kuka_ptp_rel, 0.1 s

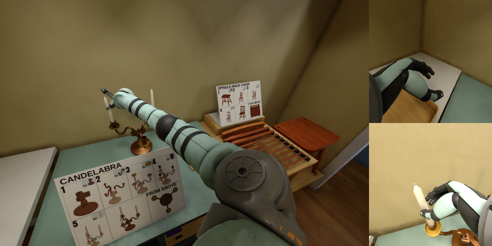R joints 66 36 -22 33 44 -45 99, 773 -384 298, 66 44 -61, 47 -88 -12, 20, tips 12 22 105, 20 55 105, 5 55 105. L joints 33 69 -26 114 64 -50 108, 542 242 343, 33 -72 -61, -91 -42 1, 41, tips 13 -12 104, 20 -66 105, 5 -66 105. Torso joints 322. Base. Head -54 35. Camera 74 -71 706, 45 -66 -60, -81 -59 4

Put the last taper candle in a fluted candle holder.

R: PTP_REL {A1 0.03, A2 -0.01, A3 0.00, A4 -0.07, A5 0.02, A6 0.05, A7 -0.05}
R: GRIP(38.1)
L: GRIP(41.3)
